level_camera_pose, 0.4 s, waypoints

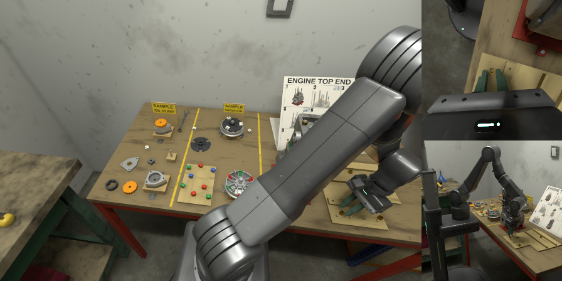R 460 654 313, -24 97 -5, -23 0 97, 18. Base. Head 9 46. Camera 1517, 0 72 70, 100 0 0
R615664328476597495477500597018 B500500500 E500500

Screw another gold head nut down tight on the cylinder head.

R615668328476597495477500597018 E499499
